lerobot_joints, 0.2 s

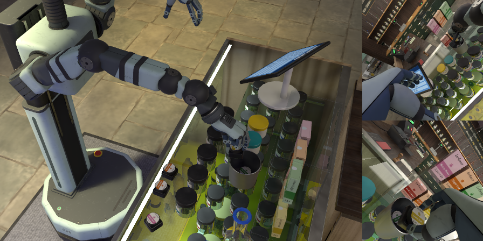R joints 127 -4 -5 49 0 -31 8, 745 -197 135, 17 -2 -99, 98 -9 17, 21, tips 13 16 105, 13 61 105, 5 38 53, -8 35 48. L joints 167 -5 43 66 60 -56 -21, 486 34 348, 0 0 -100, -100 0 0, 81, tips 13 10 103, 18 -89 104, 3 -89 105, -11 -90 102. Torso joints 706. Camera 874 -913 975, -26 64 -72, 93 38 0
{"right_j1.pos": 127.0, "right_j2.pos": -3.9, "right_j3.pos": -4.9, "right_j4.pos": 49.5, "right_j5.pos": -0.5, "right_j6.pos": -31.1, "right_j7.pos": 8.2, "right_grip.pos": 26, "right_thumb_x.pos": 12.9, "right_thumb_y.pos": 16.2, "right_thumb_z.pos": 104.6, "right_index_x.pos": 13.3, "right_index_y.pos": 61.2, "right_index_z.pos": 105.3, "right_middle_x.pos": 5.2, "right_middle_y.pos": 37.7, "right_middle_z.pos": 52.6, "right_ring_x.pos": -8.4, "right_ring_y.pos": 35.4, "right_ring_z.pos": 47.8, "left_j1.pos": 166.7, "left_j2.pos": -5.3, "left_j3.pos": 43.4, "left_j4.pos": 65.5, "left_j5.pos": 59.9, "left_j6.pos": -55.8, "left_j7.pos": -20.9, "left_grip.pos": 100, "left_thumb_x.pos": 12.6, "left_thumb_y.pos": 10.3, "left_thumb_z.pos": 103.3, "left_index_x.pos": 17.8, "left_index_y.pos": -89.0, "left_index_z.pos": 104.3, "left_middle_x.pos": 3.4, "left_middle_y.pos": -89.5, "left_middle_z.pos": 105.3, "left_ring_x.pos": -10.6, "left_ring_y.pos": -90.1, "left_ring_z.pos": 102.1, "t1.pos": 705.8}

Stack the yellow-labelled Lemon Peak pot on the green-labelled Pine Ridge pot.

{"right_j1.pos": 116.6, "right_j2.pos": -3.1, "right_j3.pos": -5.2, "right_j4.pos": 30.3, "right_j5.pos": -0.1, "right_j6.pos": -39.4, "right_j7.pos": 8.1, "right_grip.pos": 7, "right_thumb_x.pos": 13.7, "right_thumb_y.pos": 28.6, "right_thumb_z.pos": 102.0, "right_index_x.pos": 14.5, "right_index_y.pos": 50.0, "right_index_z.pos": 103.2, "right_middle_x.pos": 5.2, "right_middle_y.pos": 37.8, "right_middle_z.pos": 52.4, "right_ring_x.pos": -8.3, "right_ring_y.pos": 34.7, "right_ring_z.pos": 48.4, "left_j1.pos": 166.8, "left_j2.pos": -5.2, "left_j3.pos": 43.4, "left_j4.pos": 65.6, "left_j5.pos": 59.9, "left_j6.pos": -55.8, "left_j7.pos": -20.9, "left_grip.pos": 100, "left_thumb_x.pos": 12.6, "left_thumb_y.pos": 10.3, "left_thumb_z.pos": 103.3, "left_index_x.pos": 17.8, "left_index_y.pos": -89.0, "left_index_z.pos": 104.3, "left_middle_x.pos": 3.4, "left_middle_y.pos": -89.5, "left_middle_z.pos": 105.3, "left_ring_x.pos": -10.6, "left_ring_y.pos": -90.1, "left_ring_z.pos": 102.1, "t1.pos": 705.8}
